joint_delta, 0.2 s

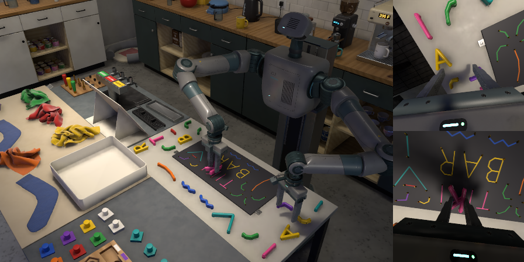R joints 98 16 -115 100 -86 67 -98, 570 -26 47, 1 0 -100, -1 100 -1, 33. L joints 73 63 -77 108 -98 90 29, 553 393 71, -1 -1 -100, -26 -96 1, 88. Torso joints 639. Base. Camera 1480 905 1171, -54 -62 -57, -75 66 -1

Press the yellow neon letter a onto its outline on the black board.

R498499500500498498501486 L486521505439494481484500 B500500500
